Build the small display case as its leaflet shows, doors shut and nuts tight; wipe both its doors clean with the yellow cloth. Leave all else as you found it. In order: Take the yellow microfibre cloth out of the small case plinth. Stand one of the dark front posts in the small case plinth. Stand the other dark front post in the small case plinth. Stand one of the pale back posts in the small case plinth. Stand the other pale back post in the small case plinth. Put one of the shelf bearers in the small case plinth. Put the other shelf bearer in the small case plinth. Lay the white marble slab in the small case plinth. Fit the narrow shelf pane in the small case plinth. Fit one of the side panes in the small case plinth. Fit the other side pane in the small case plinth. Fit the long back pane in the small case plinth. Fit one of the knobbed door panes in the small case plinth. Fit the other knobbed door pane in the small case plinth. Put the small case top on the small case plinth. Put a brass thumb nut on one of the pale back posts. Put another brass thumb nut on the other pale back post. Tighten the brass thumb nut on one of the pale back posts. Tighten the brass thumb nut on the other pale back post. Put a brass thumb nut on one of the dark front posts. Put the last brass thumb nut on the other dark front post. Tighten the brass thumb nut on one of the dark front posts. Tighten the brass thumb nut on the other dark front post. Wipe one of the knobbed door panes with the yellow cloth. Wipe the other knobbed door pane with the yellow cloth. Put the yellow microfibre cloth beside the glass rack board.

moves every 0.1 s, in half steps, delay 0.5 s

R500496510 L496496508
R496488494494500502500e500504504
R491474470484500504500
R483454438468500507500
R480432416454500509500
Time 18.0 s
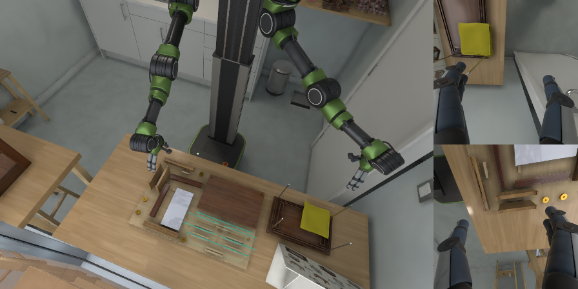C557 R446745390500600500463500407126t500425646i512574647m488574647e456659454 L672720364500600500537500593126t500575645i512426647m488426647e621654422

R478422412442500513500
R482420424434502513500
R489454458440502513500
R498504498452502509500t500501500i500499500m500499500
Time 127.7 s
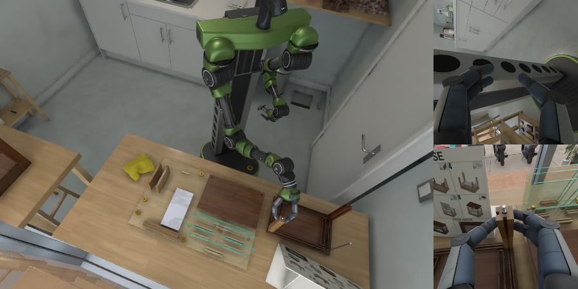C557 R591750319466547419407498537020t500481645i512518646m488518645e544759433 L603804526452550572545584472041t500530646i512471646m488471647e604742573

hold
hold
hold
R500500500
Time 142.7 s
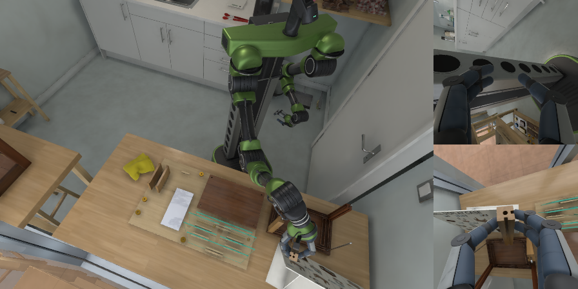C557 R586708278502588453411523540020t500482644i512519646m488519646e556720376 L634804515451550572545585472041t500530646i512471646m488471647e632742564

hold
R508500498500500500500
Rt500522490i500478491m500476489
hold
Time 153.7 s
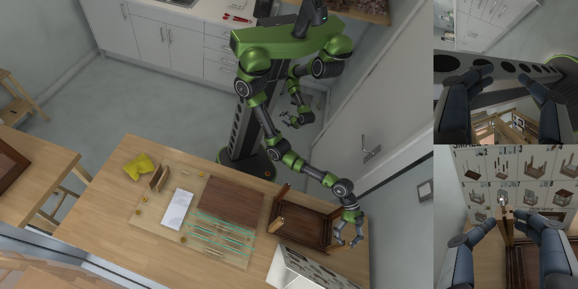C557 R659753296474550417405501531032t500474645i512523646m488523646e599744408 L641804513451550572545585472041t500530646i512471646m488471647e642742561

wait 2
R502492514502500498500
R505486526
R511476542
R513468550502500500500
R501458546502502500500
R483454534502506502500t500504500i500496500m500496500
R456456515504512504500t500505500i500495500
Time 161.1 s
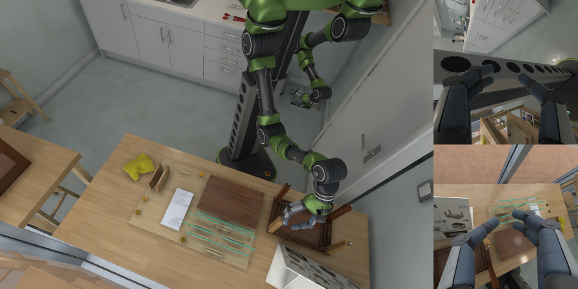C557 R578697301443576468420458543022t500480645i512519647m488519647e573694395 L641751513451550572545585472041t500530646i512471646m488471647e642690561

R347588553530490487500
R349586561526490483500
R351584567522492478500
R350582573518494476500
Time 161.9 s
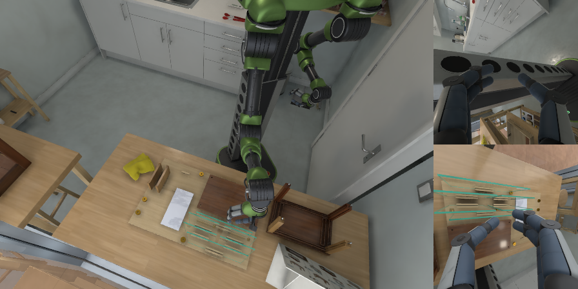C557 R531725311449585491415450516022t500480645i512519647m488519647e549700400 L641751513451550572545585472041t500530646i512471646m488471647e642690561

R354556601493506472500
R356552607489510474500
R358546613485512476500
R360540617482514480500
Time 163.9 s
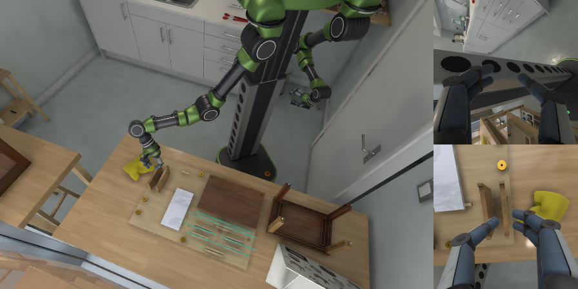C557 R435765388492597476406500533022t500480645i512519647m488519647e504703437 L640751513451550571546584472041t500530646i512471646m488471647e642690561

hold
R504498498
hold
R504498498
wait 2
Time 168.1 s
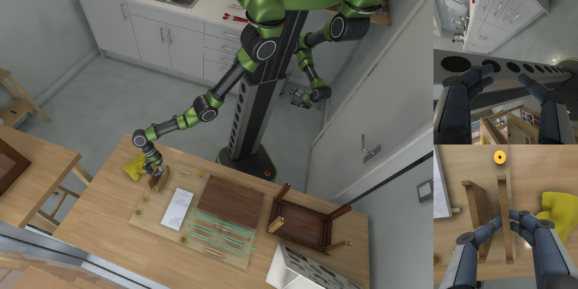C557 R435778385488597477406496534006t500489644i512511646m488511647e503702435 L640751513451550572546584472041t500530646i512471646m488471647e642690561

R554412391510500506500
R582416382512502504500
R605424378514502504500
R623428381514504502500
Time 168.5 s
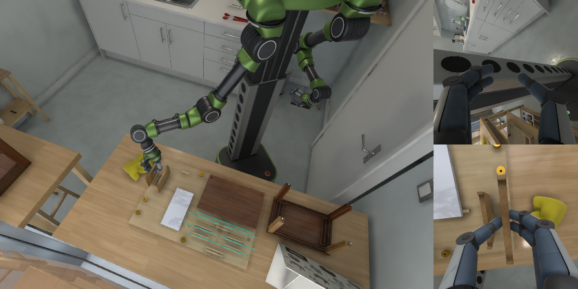C557 R435765382485596478406493534006t500489644i512511646m488511647e505703435 L640751513451550572546584472041t500530646i512471646m488471647e642690561

R632432385512506502500
R638432391510506504500
R644432399506506504500
R648432405504506504500
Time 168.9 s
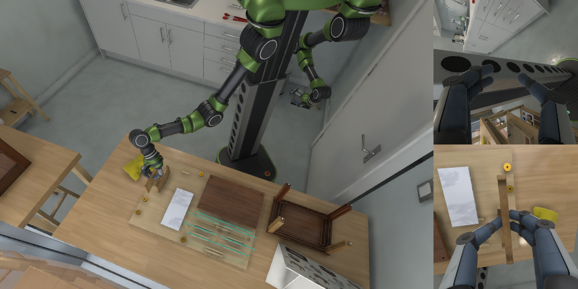C557 R441751366481597483407488534006t500489644i512511646m488511647e508702427 L640751513451550572546584472041t500530646i512471646m488471647e642690561

R652434411502506502500
R656442415500506502500
R662450421498504500500
R668460429496502498500
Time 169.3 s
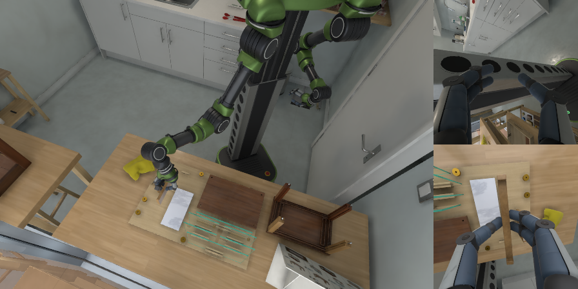C557 R462740347479597491408483535006t500489644i512511646m488511647e516703418 L640751513451550572545584472041t500530646i512471646m488471647e642690561

R673468438496502496500
R675474446494500494500
R677476452492500494500
R679478456490498492500t500524487m500476488
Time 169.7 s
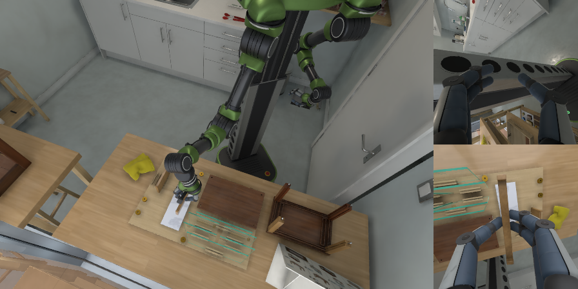C557 R486729332476597494410480538006t500489644i512511646m488511647e525703411 L640751513451550572545584472041t500530646i512471646m488471647e642690561

R681478460490498492500
R681478464488498490500
R681478468486498490500
R681478474486498488500
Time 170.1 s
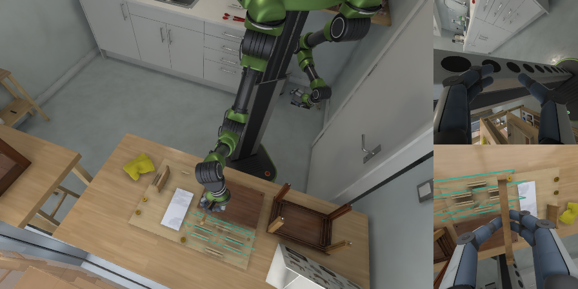C557 R513724321477597493410482540006t500489644i512511646m488511647e536703406 L640751513451550572545584472041t500530646i512471646m488471647e642690561

R682480480486496488500
R684488488486496488500
R682500496486496490500
R672528514490496492500
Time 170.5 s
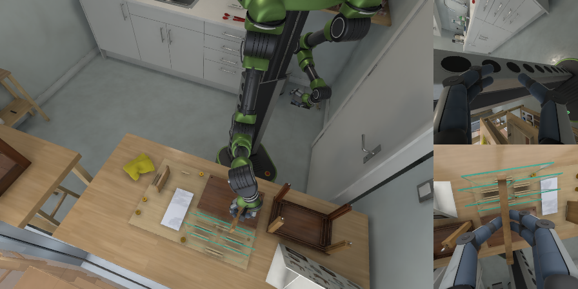C557 R542721314481597488409487540006t500489644i512511646m488511647e546703404 L640751513451550572545584472041t500530646i512471646m488471647e642690561

R655560531496496498500
R627598551504496504500
R601626564508498512500
R573642572510498516500
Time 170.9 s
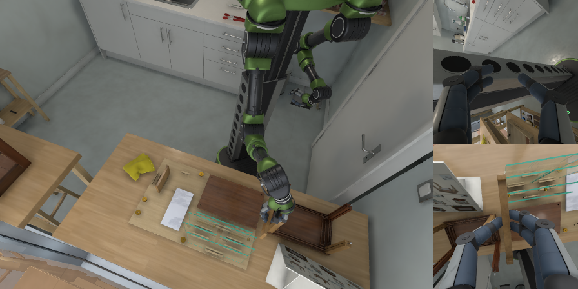C557 R572718310487597481408496539006t500489644i512511646m488511647e557703404 L641751513451550572545585472041t500530646i512471646m488471647e642690561

R550644577510498518500
R530638575510496518500
R517626570510496518500
R505612558508496516500
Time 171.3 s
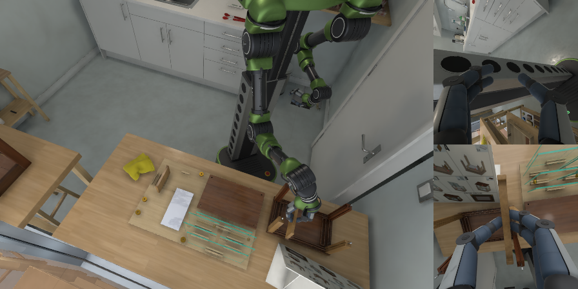C557 R598726314489597478407498537006t500489644i512511646m488511647e566705409 L641751513451550572545585472041t500530646i512471646m488471647e642690561

R499600548506498512500
R497584532
R498568518
R498542508
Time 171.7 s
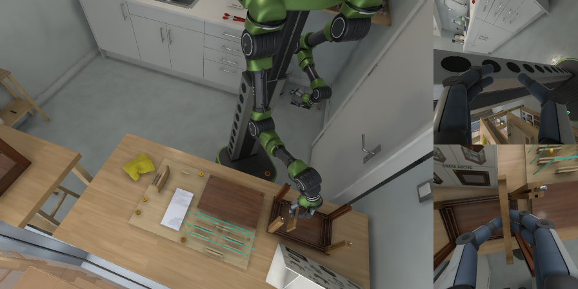C557 R608749325480597483408487536006t500489644i512511646m488511647e569710419 L641751513451550572545585472041t500530646i512471646m488471647e642690561

hold
hold
Ri500478489
hold
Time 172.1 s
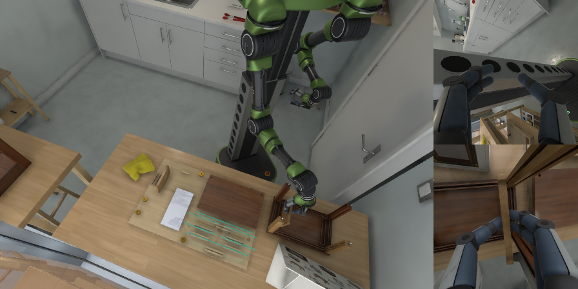C557 R608766333472595487408478534006t500489644i512511646m488511647e569712424 L641751513451550572545585472041t500530646i512471646m488471647e642690561

hold
hold
R498498502502500500500
R496498504
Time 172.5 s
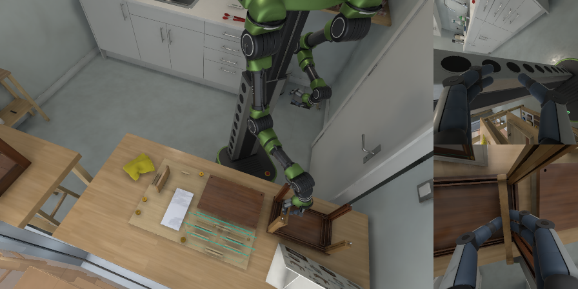C557 R608772334472595487408478534006t500489644i512511646m488511647e569712425 L641751513451550572545585472041t500530646i512471646m488471647e642690561

hold
hold
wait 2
R498502502
R498506502498498502500
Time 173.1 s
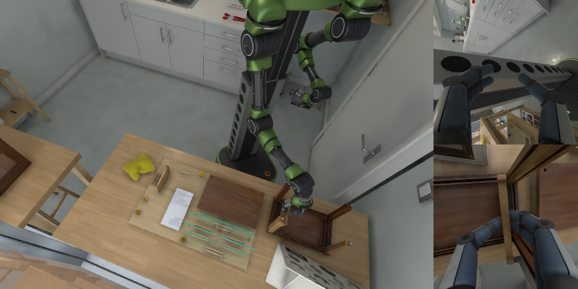C557 R608772334472595487408478534006t500489644i512511646m488511647e569712425 L641751513451550572545585472041t500530646i512471646m488471647e642690561

R498510502
R498512502498498504500
R498512502
R500508498
R502504494
R502500492
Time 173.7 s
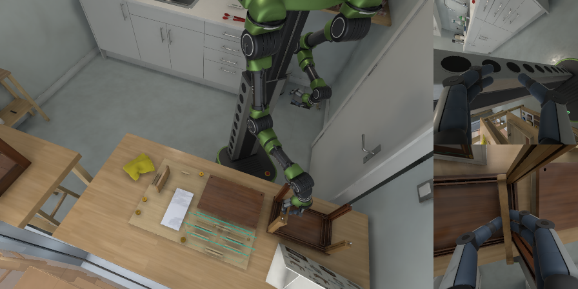C557 R608772335472595487408478533006t500489644i512511646m488511647e568712425 L641751513451550572545585472041t500530646i512471646m488471647e642690561

R502500492500500498500
R498500496498500494500
R494502500496500490500
R488504504494500486500
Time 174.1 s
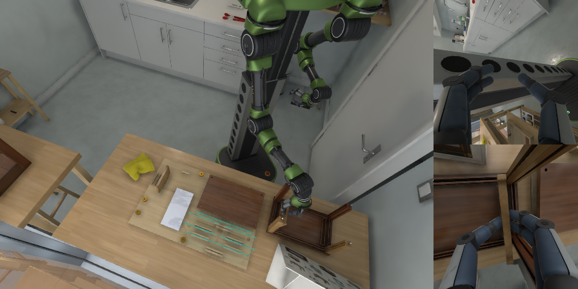C557 R607774334471595486409476533006t500489644i512511646m488511647e569712425 L641751513451550572545585472041t500530646i512471646m488471647e642690561

R486506506492500484500
R484510508490500484500
R484510508488500484500
R486512508488500488500t500523488m500476487
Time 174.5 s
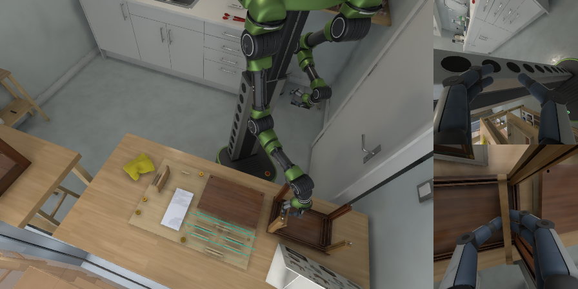C557 R608775333471595486408477533006t500489644i512511646m488511647e569712424 L641751513451550572545585472041t500530646i512471646m488471647e642690561

R490512508490500490500
R492512506
R496514504496500496500
hold
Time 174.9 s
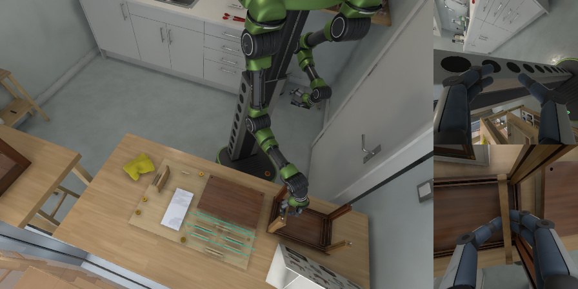C557 R607775334479596483407486533006t500489644i512511646m488511647e566713427 L641751514451550571545585472041t500530646i512471646m488471647e642690561

hold
R498502496
hold
hold
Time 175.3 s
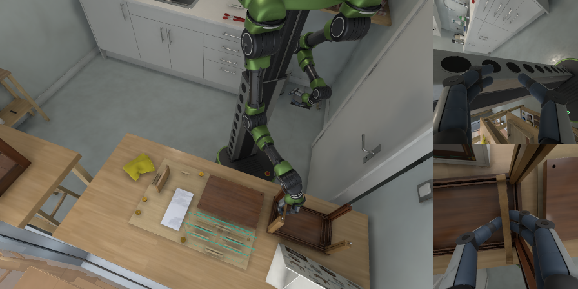C557 R605776336485596478406493534006t500488644i512511646m488511647e563715433 L641751514451550571545584472041t500530646i512471646m488471647e642690561

hold
R498502498
hold
R500500500
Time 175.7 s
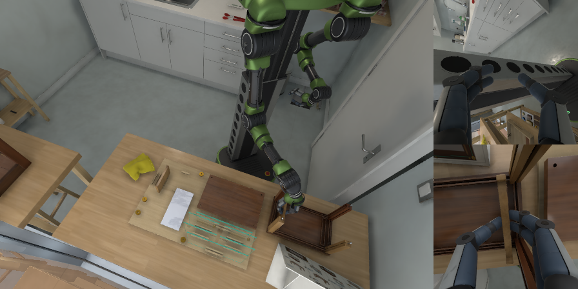C557 R605776336486596477406494534006t500488644i512511646m488511647e562716434 L641751514451550571545584472041t500530646i512471646m488471647e642690561

hold
hold
hold
hold
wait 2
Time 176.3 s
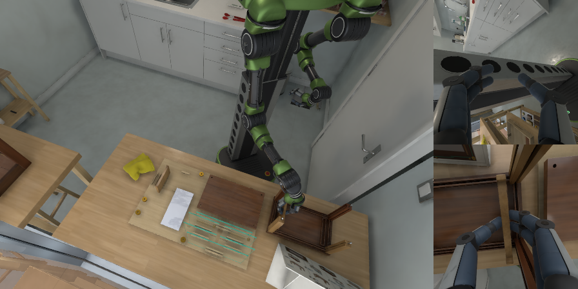C557 R605776336485596477406494534006t500488644i512511646m488511647e562716434 L641751513451550571545584472041t500530646i512471646m488471647e642690561

hold
Rt500517492i500484493m500482491
Rt500505498i500495498m500495498
Rt500499500i500501500m500501500
Rt500498500i500502500m500502500
R498500500t500497500i500503500m500503500
Rt500496500i500504500m500505500
Rt500495500i500505500m500506499
Rm500504500
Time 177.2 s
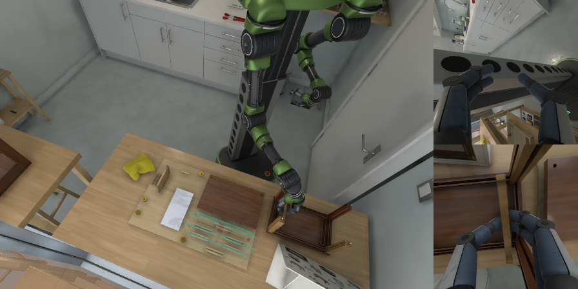C557 R605776336486596477406494534007t500487645i512512646m488512647e562716434 L641751513451550571545585472041t500530646i512471646m488471647e642690561

hold
hold
Rt500499501
hold
hold
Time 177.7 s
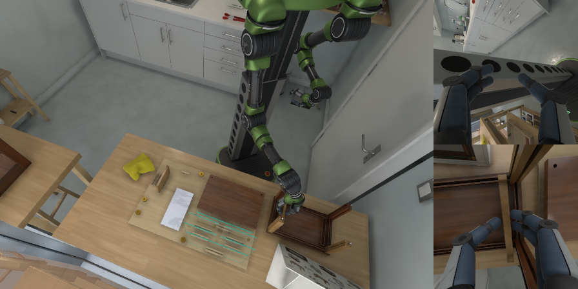C557 R605776336486596477406494534017t500482645i512516646m488517647e562716434 L641751513451550572545585472041t500530646i512471646m488471647e642690561

hold
R498488502
R498474502
R500454504
R498442508500500502500
R482442508502500504500
R458452507504502506500
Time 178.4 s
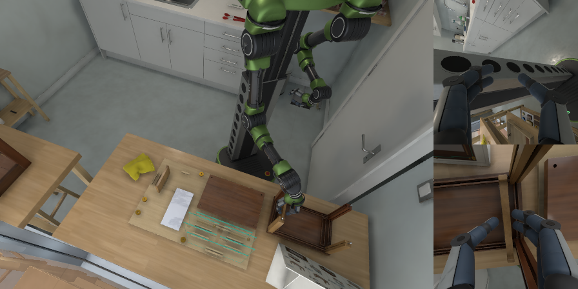C557 R605776336486596477406494534022t500479646i512518646m488519647e562716434 L641751513451550572545585472041t500530646i512471646m488471647e642690561

R426470504510506508500
R398486506514508510500
R372502507518508510500
R350512513522508508500
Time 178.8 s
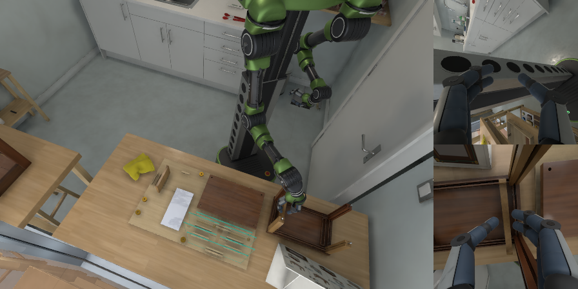C557 R605771336486596477406494534022t500479646i512518646m488519647e562716434 L641751513451550572545585472041t500530646i512471646m488471647e642690561

R334518519524508507500
R325518522524506505500
R323518528522506500500
R323516530520504498500
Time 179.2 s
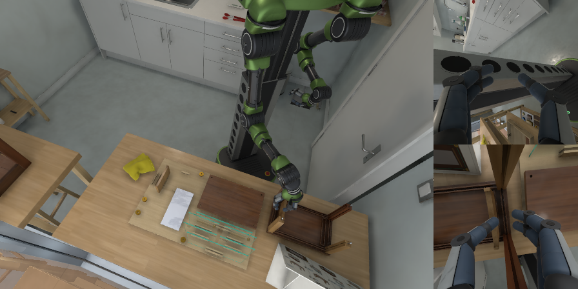C557 R596765337481596481407489536022t500479646i512518646m488519647e560716435 L641751513451550572545585472041t500530646i512471646m488471647e642690561

R321516534518504494500
R321512538514502492500
R323510542508502490500
R325506546504500488500
